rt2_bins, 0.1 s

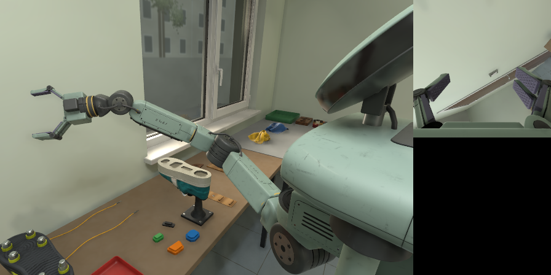R 888 381 1251, 50 85 -15, -49 14 -86, 120. Base. Camera 58 467 1439, 69 -64 -33, -67 -74 3

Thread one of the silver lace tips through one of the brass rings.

0 126 110 108 108 138 123 0 128 128 128
